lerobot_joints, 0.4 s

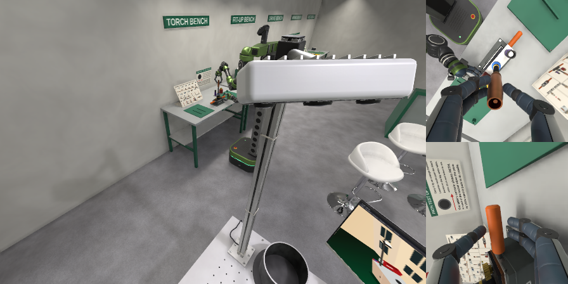R joints -21 -3 65 32 50 151, 601 -124 837, 92 -6 -40, -40 3 -92, 36, tips 0 -27 145, 12 26 147, -12 26 147. L joints -29 33 94 -37 -104 -132, 607 6 1086, 0 0 -100, 81 58 1, 21, tips 0 18 145, 12 -19 146, -12 -20 147. Torso joints 686. Base. Camera -918 1910 1866, 52 -62 -59, -76 -65 1
{"right_j1.pos": -21.2, "right_j2.pos": -2.7, "right_j3.pos": 65.4, "right_j4.pos": 31.5, "right_j5.pos": 50.2, "right_j6.pos": 151.1, "right_grip.pos": 29, "right_thumb_x.pos": 0.0, "right_thumb_y.pos": -27.2, "right_thumb_z.pos": 145.1, "right_index_x.pos": 11.5, "right_index_y.pos": 26.0, "right_index_z.pos": 146.7, "right_middle_x.pos": -11.5, "right_middle_y.pos": 25.9, "right_middle_z.pos": 146.5, "left_j1.pos": -28.8, "left_j2.pos": 32.9, "left_j3.pos": 94.2, "left_j4.pos": -36.8, "left_j5.pos": -103.5, "left_j6.pos": -132.1, "left_grip.pos": 16, "left_thumb_x.pos": 0.0, "left_thumb_y.pos": 18.5, "left_thumb_z.pos": 144.9, "left_index_x.pos": 11.5, "left_index_y.pos": -18.7, "left_index_z.pos": 146.4, "left_middle_x.pos": -11.5, "left_middle_y.pos": -20.1, "left_middle_z.pos": 146.8, "t1.pos": 686.2, "forward.pos": 0.0, "left.pos": 0.0, "turn_left.pos": 0.0}

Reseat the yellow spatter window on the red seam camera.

{"right_j1.pos": -21.2, "right_j2.pos": -2.7, "right_j3.pos": 65.4, "right_j4.pos": 31.5, "right_j5.pos": 50.1, "right_j6.pos": 151.1, "right_grip.pos": 28, "right_thumb_x.pos": 0.0, "right_thumb_y.pos": -26.6, "right_thumb_z.pos": 145.1, "right_index_x.pos": 11.5, "right_index_y.pos": 25.4, "right_index_z.pos": 146.6, "right_middle_x.pos": -11.5, "right_middle_y.pos": 26.5, "right_middle_z.pos": 146.5, "left_j1.pos": -29.7, "left_j2.pos": 36.9, "left_j3.pos": 94.8, "left_j4.pos": -38.1, "left_j5.pos": -107.7, "left_j6.pos": -134.5, "left_grip.pos": 31, "left_thumb_x.pos": 0.0, "left_thumb_y.pos": 28.5, "left_thumb_z.pos": 144.9, "left_index_x.pos": 11.5, "left_index_y.pos": -27.7, "left_index_z.pos": 146.4, "left_middle_x.pos": -11.5, "left_middle_y.pos": -28.1, "left_middle_z.pos": 146.8, "t1.pos": 686.2, "forward.pos": 0.1, "left.pos": 0.0, "turn_left.pos": 0.0}
